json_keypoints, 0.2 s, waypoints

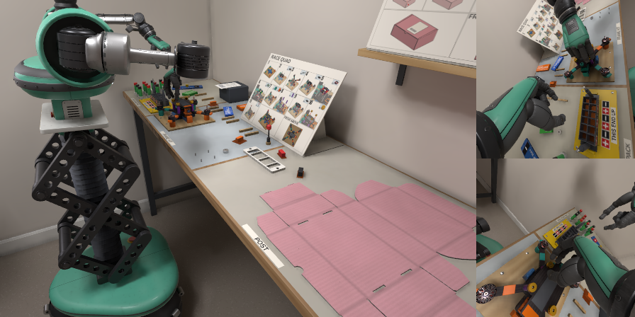R 363 134 100, 0 1 -100, -34 94 0, 21, tips 15 28 125, 24 65 126, 6 65 125, -10 40 66, -22 39 59. L 384 354 185, 0 0 -100, -64 77 -1, 21, tips 15 -22 125, 16 -72 125, 6 -44 75, -10 -40 66, -21 -39 60. Base. Camera 2 -1163 494, 40 79 -47, 89 -46 -1
{"right": {"points": [362.2, 133.5, 219.9, 369.7, 114.6, 99.9, 355.8, 153.7, 100.0], "thumb": [15.0, 28.5, 124.6], "index": [24.0, 64.9, 125.5], "middle": [5.8, 64.9, 124.9], "ring": [-9.9, 40.1, 65.9], "little": [-21.6, 38.9, 59.4]}, "left": {"points": [383.5, 353.9, 305.0, 371.0, 369.5, 184.9, 397.1, 337.7, 185.1], "thumb": [15.4, -21.6, 124.7], "index": [15.5, -71.9, 125.3], "middle": [6.2, -43.7, 74.6], "ring": [-10.0, -40.1, 66.0], "little": [-21.0, -38.9, 59.7]}, "base": [0.0, 0.0, 0.000]}

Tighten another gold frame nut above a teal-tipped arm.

{"right": {"points": [361.6, 132.6, 213.9, 369.4, 113.5, 93.8, 355.3, 153.1, 94.0], "thumb": [14.8, 28.5, 124.6], "index": [24.1, 64.8, 125.6], "middle": [5.8, 64.6, 124.9], "ring": [-10.0, 40.1, 66.0], "little": [-21.4, 38.9, 59.4]}, "left": {"points": [383.2, 353.9, 305.1, 370.8, 369.3, 185.0, 396.7, 337.8, 185.2], "thumb": [15.5, -21.6, 124.8], "index": [15.5, -70.9, 125.4], "middle": [5.4, -43.8, 75.2], "ring": [-10.1, -40.1, 66.5], "little": [-20.8, -38.9, 59.7]}, "base": [0.1, 0.0, 0.000]}
